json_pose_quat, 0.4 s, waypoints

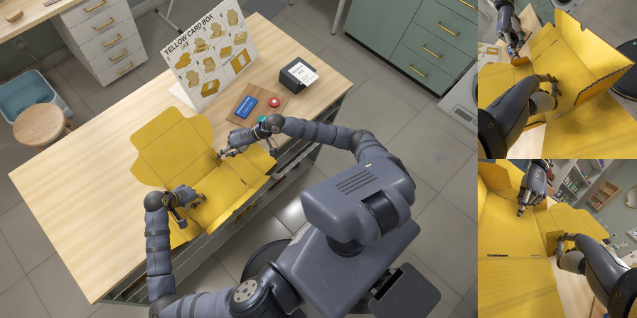R 533 -86 902, 16 27 -95, 51 80 31, 0, tips 33 78 94, 29 111 121, 6 40 64, -10 37 58, -22 37 54. L 481 170 878, 0 11 -99, -7 99 10, 0, tips 33 -78 95, 29 -110 121, 6 -40 64, -10 -38 59, -22 -37 55. Base. Camera 78 260 2025, 34 -28 -90, -66 -75 -1
{"right": {"position": [0.533, -0.086, 0.902], "rotation": [0.042, 0.273, 0.949, 0.152], "gripper": 0.000, "thumb": [0.033, 0.078, 0.094], "index": [0.029, 0.111, 0.121], "middle": [0.006, 0.040, 0.064], "ring": [-0.010, 0.037, 0.058], "little": [-0.022, 0.037, 0.054]}, "left": {"position": [0.481, 0.170, 0.878], "rotation": [0.001, -0.036, 0.998, 0.053], "gripper": 0.000, "thumb": [0.033, -0.078, 0.095], "index": [0.029, -0.110, 0.121], "middle": [0.006, -0.040, 0.064], "ring": [-0.010, -0.038, 0.059], "little": [-0.022, -0.037, 0.055]}, "base": [0.000, 0.000, 0.000]}

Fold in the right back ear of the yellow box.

{"right": {"position": [0.530, -0.043, 0.869], "rotation": [0.051, 0.394, 0.910, 0.121], "thumb": [0.033, 0.079, 0.094], "middle": [0.005, 0.040, 0.064]}, "left": {"position": [0.478, 0.173, 0.868], "rotation": [-0.004, -0.042, 0.995, 0.088], "index": [0.029, -0.103, 0.123]}}
